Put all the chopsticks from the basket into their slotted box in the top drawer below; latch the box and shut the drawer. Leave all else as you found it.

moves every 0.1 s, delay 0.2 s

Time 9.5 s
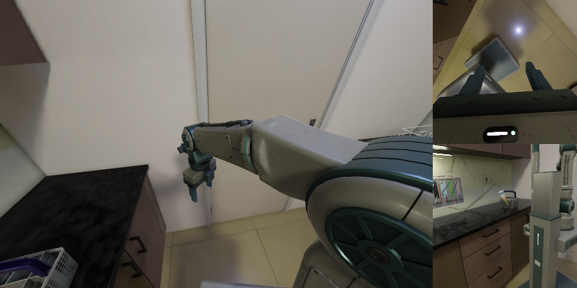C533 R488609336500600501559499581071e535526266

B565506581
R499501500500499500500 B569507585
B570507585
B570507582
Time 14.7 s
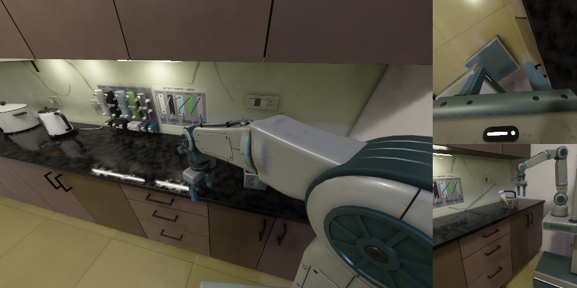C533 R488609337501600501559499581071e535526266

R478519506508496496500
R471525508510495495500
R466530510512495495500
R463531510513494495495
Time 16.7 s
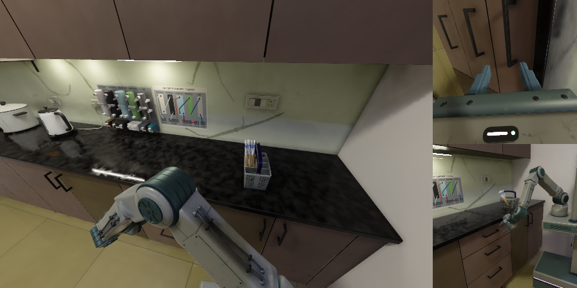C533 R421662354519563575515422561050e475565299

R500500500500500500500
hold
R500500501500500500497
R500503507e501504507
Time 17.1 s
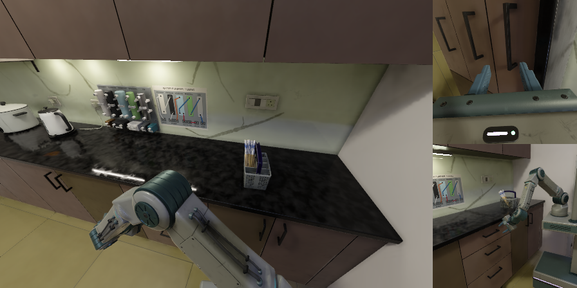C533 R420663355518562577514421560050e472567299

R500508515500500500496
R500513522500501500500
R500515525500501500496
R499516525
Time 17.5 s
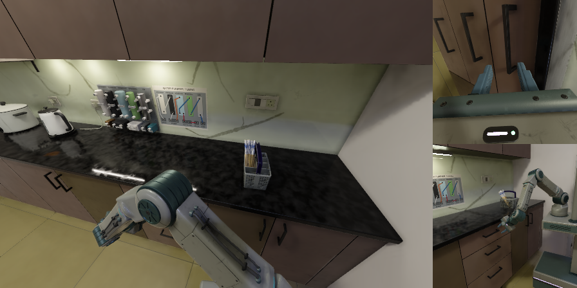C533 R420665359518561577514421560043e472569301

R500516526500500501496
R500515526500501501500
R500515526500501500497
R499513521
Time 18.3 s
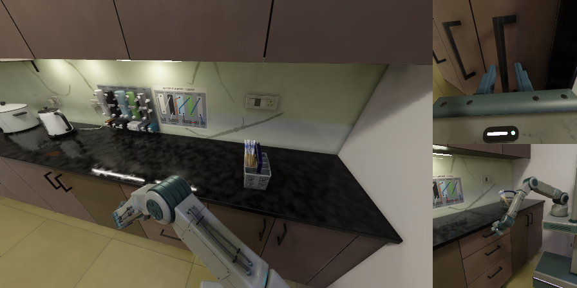C533 R419677378520562576515421560032e470583311

R500499500500500500468
hold
hold
hold
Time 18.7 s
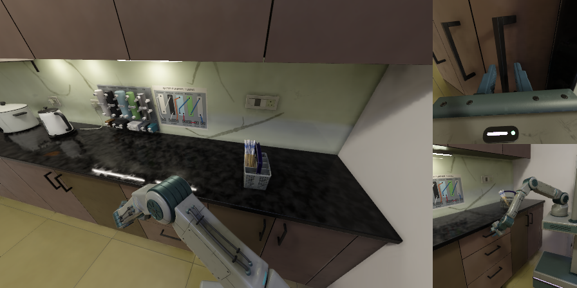C533 R419677378520562576515421560014e470583311

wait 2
R499498496
R497498489
R494498476
R491498461
R487498445
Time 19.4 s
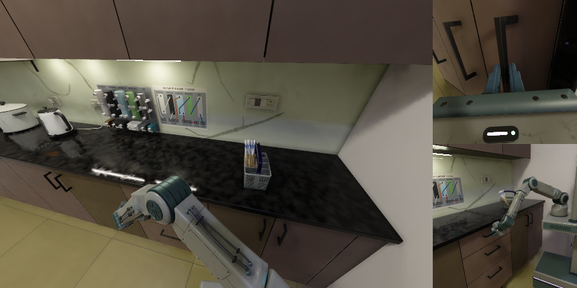C533 R419677377519562576515421560014e469583310

R484498437499502501500
R483498440500503500500
R483498445
R483498447
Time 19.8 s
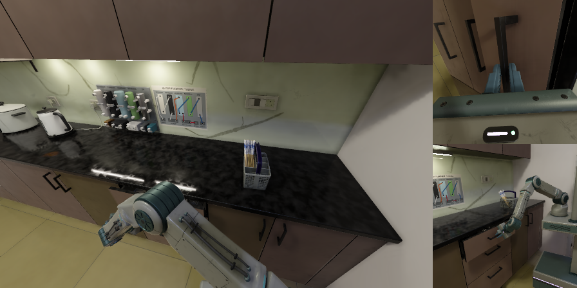C533 R414677360520561577515421559014e465581303

R482498447
R482498447500498502500
R482498446500496502500
R483498445500494501500
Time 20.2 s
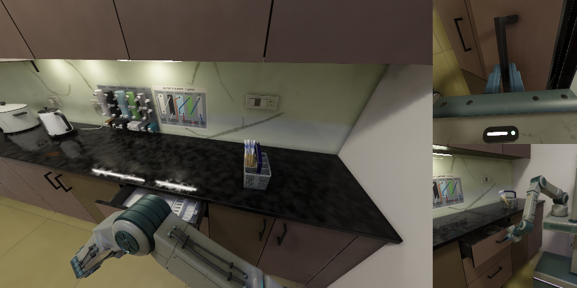C533 R409678339522561576515421559014e460582292

R484498444500492501500
R486499444
R487499444500496499500
R488499444
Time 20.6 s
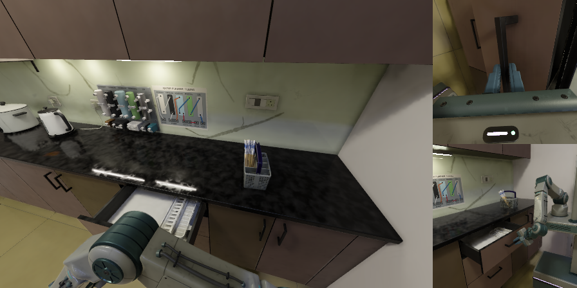C533 R404678318518561577514421559014e456582282

R489499444500499499500
R491499446
R493499450499499499500
R495499459499499499500
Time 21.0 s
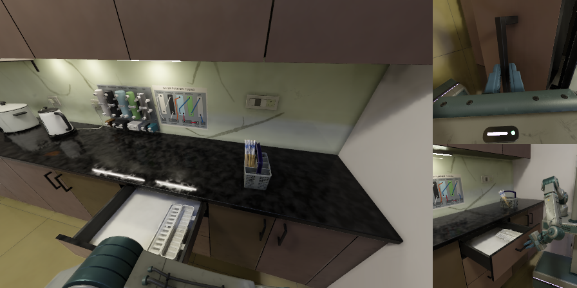C533 R399678297517560578514420559014e453585270

R498499470500500499500
R501499482500501498500
R503499490
hold
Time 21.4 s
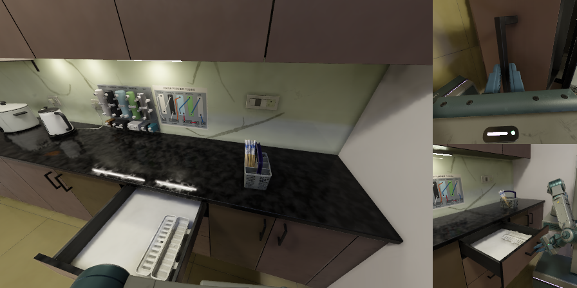C533 R396677281517561578515421559014e451588261

hold
R503496492499501499520
R502491488
R499480485
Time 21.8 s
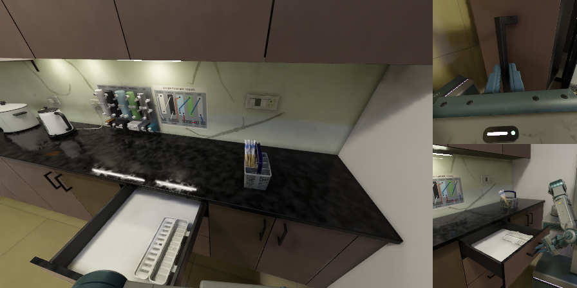C533 R395677279517561578515420559016e451589260

R497471487500502499500
R500459498499503500500
R503451511498504501500
R506448522497505501500
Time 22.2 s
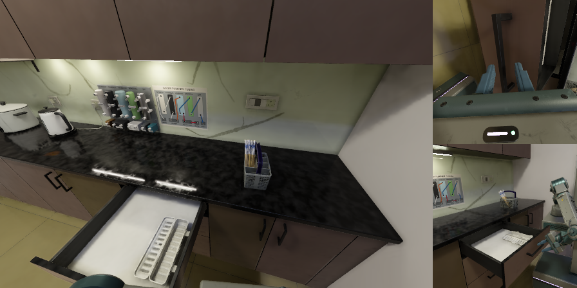C533 R395670274519561577515421559034e452586258

R508450525496506501500
R512455530496508502500e519471525
R515460535496509502500
R517465539495509503500
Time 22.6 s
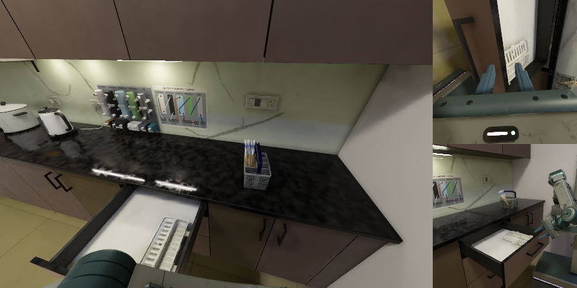C533 R398647283523565572522424561034e460570266

R518468541495510503500
R520469542495511504500
R519470543495511504500
R519470543495510503500
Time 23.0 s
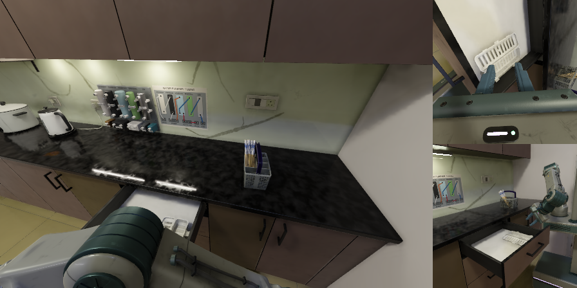C533 R404634297529570565532429563034e467561274

R519470543495510503500
R519470542495510503500
R520470542495511504500
R521471542495511504500
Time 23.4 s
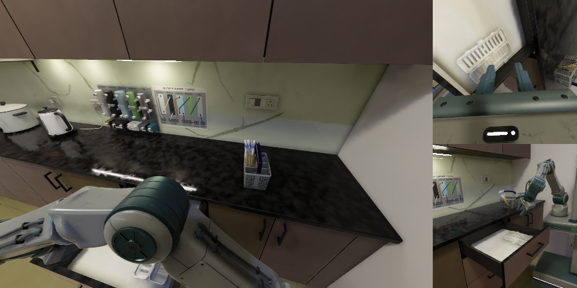C533 R413620317535577553547437562034e479553285

R523472542495511504500
R526473540495511504500
R529475539496511504500
R533477538496511505500
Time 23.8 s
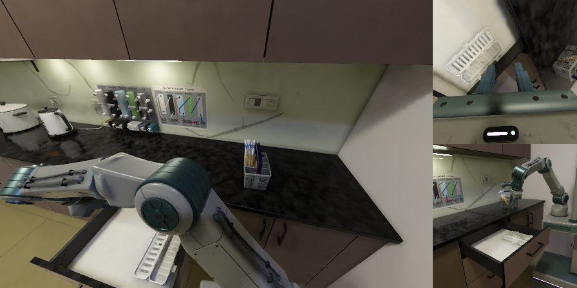C533 R421609333538583542558444558034e485550290

R537479536496511505500
R540481534496511505500
R542483531496511505500
R545486529496510505500
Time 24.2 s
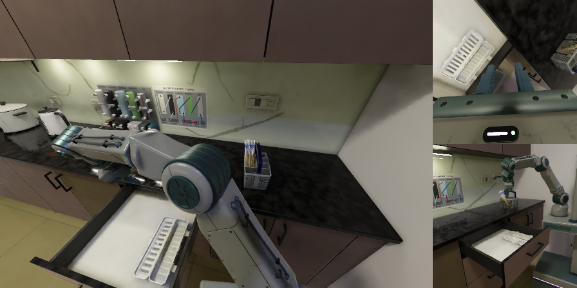C533 R437598350537588529572453550034e496546297

R548489527497510505500
R549491524497510505500
R550492522498511506500
R551494521498510506500
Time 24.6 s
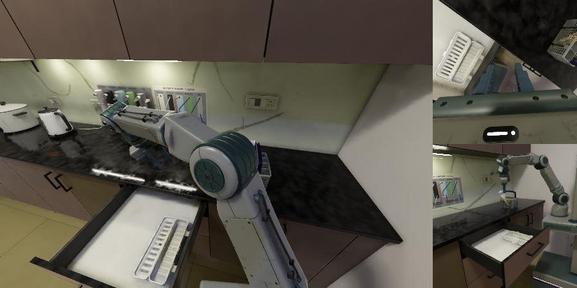C533 R454593361534592520581460542034e505542299

R551495521498510505500
R551496520498510505500
R552496519498510505504
R553496518498509506500
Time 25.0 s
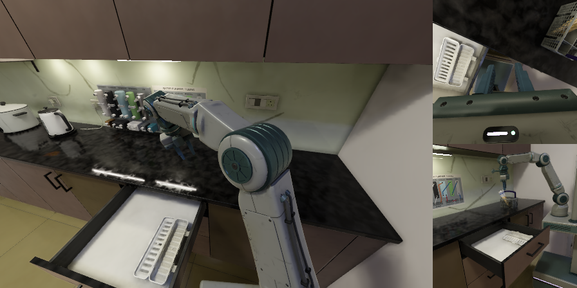C533 R478591371528595511591470529034e520537298

R553496518498510506503
R553497518499510505500
R553497517499509505503
R553498516500509506500
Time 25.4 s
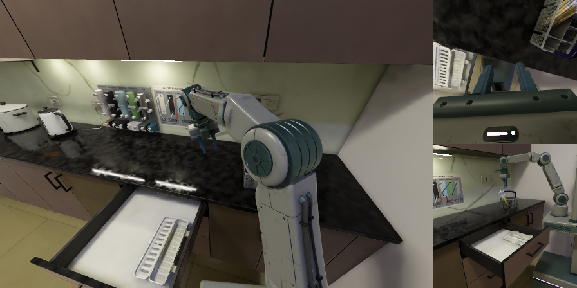C533 R497589378522597505596477518040e527535298

R553498516500510506504
R553499515500510505500
R554500515500509505503
R554500514500509505500e522505511
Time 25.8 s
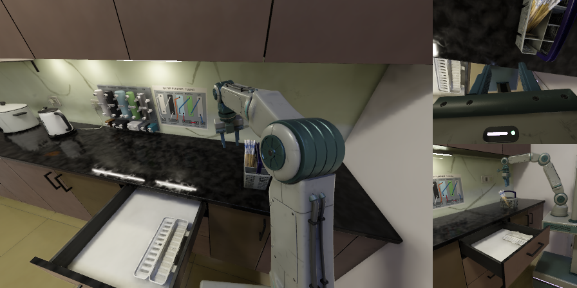C533 R523588386513599502599487503047e536535300

R554499514500509506504e523507513
R551500514500508505500e520508514
R545500512500508504500
R533500509500506503500
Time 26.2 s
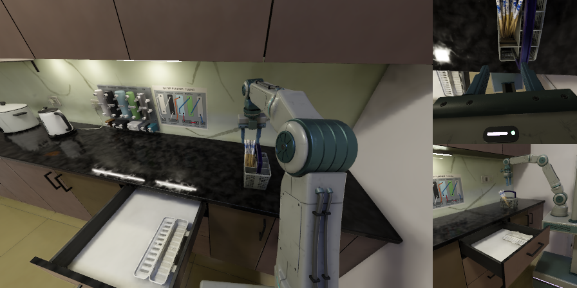C533 R543588391506600500599494491054e543537304

R522500506500504502500
R510500503500502501500
R503500501
hold
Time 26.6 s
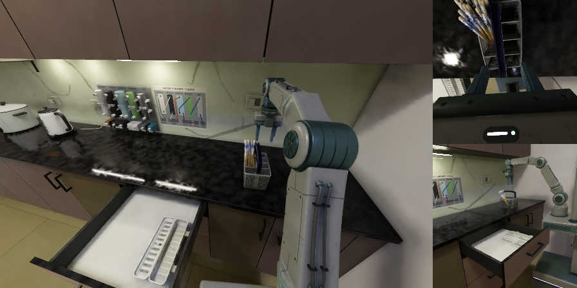C533 R558588395501600500598499482054e549540309

hold
R498507503500499500497
R495516507500499501491
R493526510
R493530511
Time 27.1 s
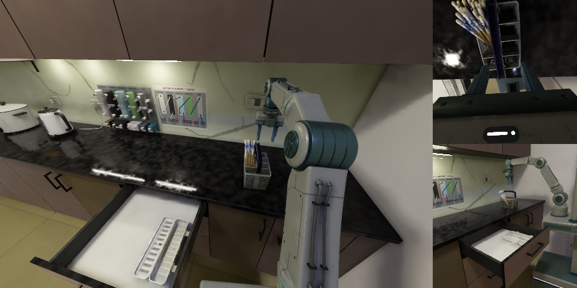C533 R558589395501600500598499482053e549541309

R495530507501499500500
R498526504
R499520500
R500516500
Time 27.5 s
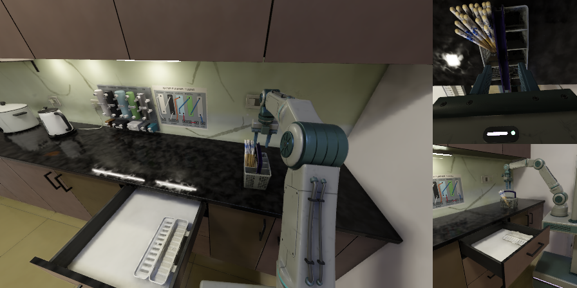C533 R555602399500600500599500484045e549543312

R500509500
hold
hold
R500500500500500500460
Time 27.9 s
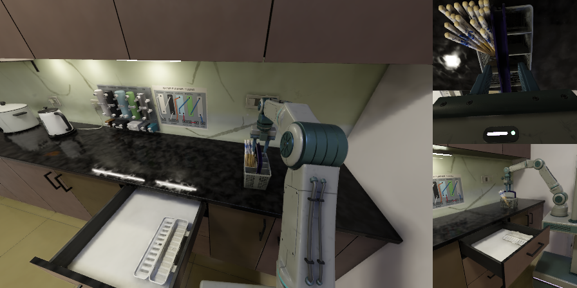C533 R555608400500600500599500484045e549543312

R500500500500500500460
R500500500500500500472
hold
hold
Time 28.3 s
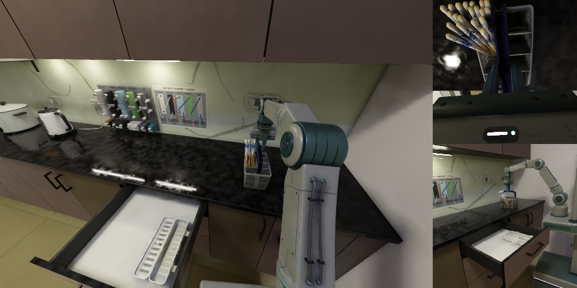C533 R555608400500600500599500484019e549543312

hold
R500491500
R499483500500499500500
R491480501500495500500
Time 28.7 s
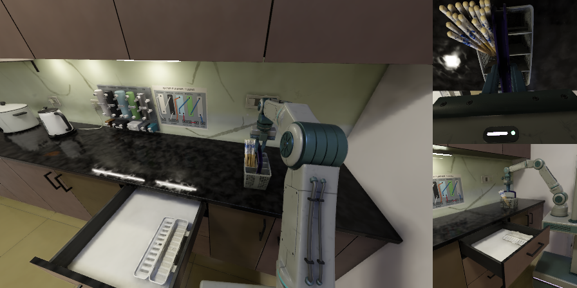C533 R555608400500600500599500484019e549543312

R481483502500490500500
R473489504500485501500
R469495505500482501500
R467499505500482500500
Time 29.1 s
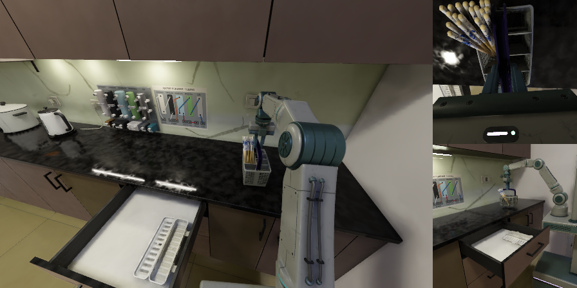C533 R550600400500600500600500494019e547543313

R466500505501482500500
R466499504501481501500
R467499504500481501500
R467499505500482501500
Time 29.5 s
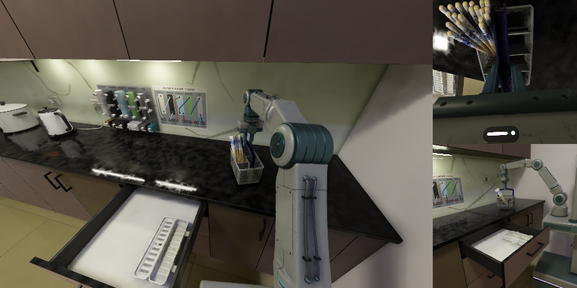C533 R536600402500600500598500521019e543544315

R467500505500482500500
R467499504501481500500
R466499504500481501500
R467499505500482501500
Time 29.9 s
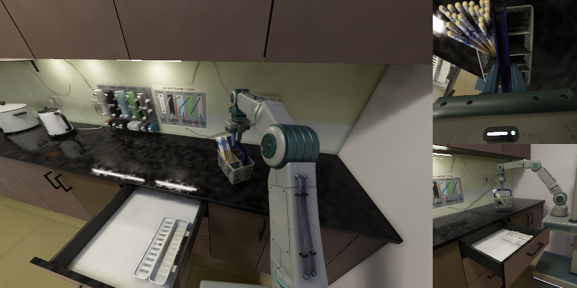C533 R522600404500600500589500547019e539547319

R467499505500482501500
R467499504501481500500
R467499504500481500500
R468500504500482501500
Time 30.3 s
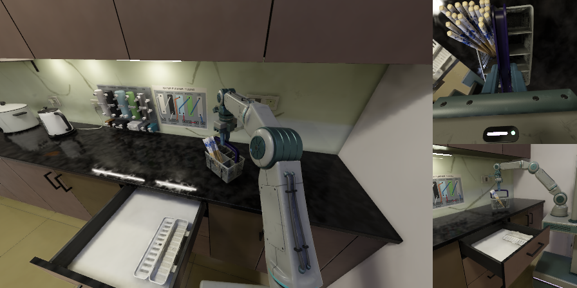C533 R508600407500600499573501569019e533552324

R472502504500484501500
R480509502501489501500
R489516501500494500500
R497518500
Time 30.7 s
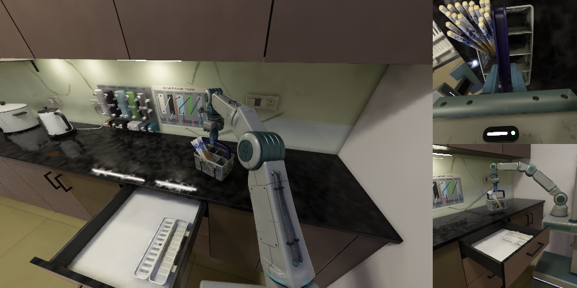C533 R496601408499600500553501585019e528557328

R499514500
R500507499
R501502499
hold
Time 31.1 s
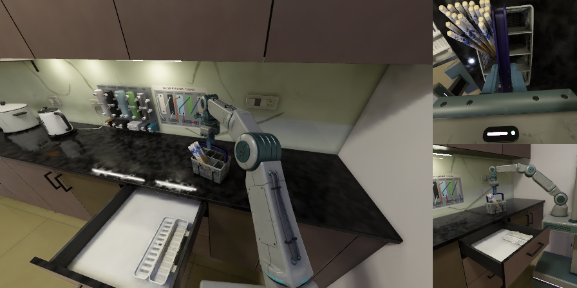C533 R494608409500600500550500586019e528557328

hold
R501495500500500501521
R500488500
R498478499502501500500
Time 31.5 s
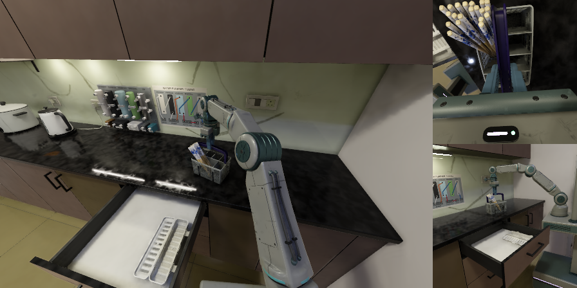C533 R494608408500600500550500586019e528557328

R495474497505503499500
R490480494510506499500
R486491491514509500500
R484498490516510500500
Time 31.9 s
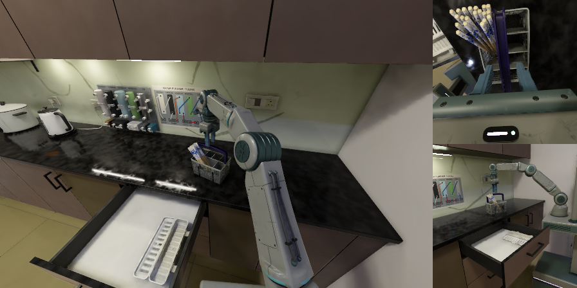C533 R493600408500600503552497585040e527555326

R485499490516510499500
R485498490516510499500
R485498490517510499500
R485498489517510499500
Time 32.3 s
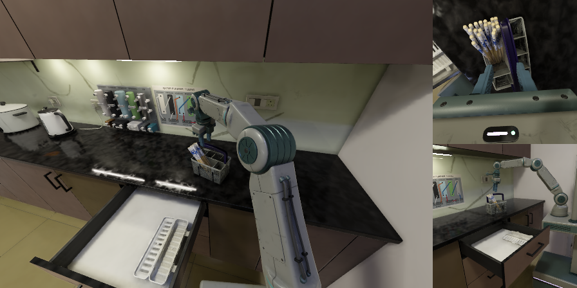C533 R486598404504596527564477573040e525542309

R485498489516510499500
R486499490516510499500
R487500491516510499500
R488502492516510499500
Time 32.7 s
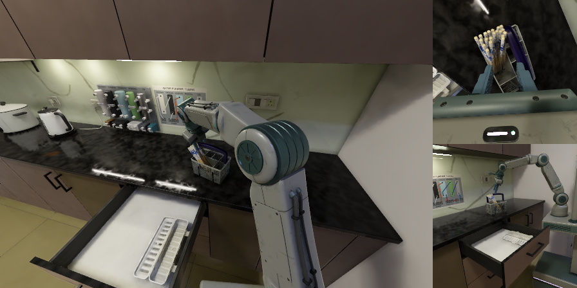C533 R480597400509588546572462558040e523537300

R489504493517510499503
R491506493517510499500
R492507494516510499503
R493509495516510499500e486503499
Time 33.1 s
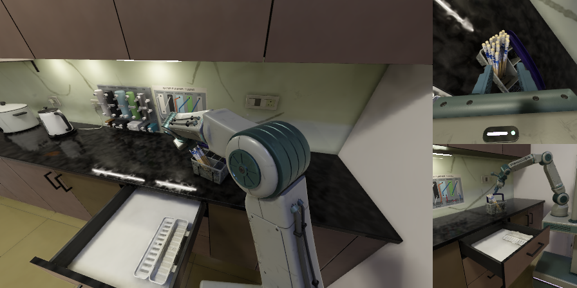C533 R475598397518574564578450536043e518535293

R494511496517510499503
R495512496517510499500
R495514497516510499503
R495514497516510499500
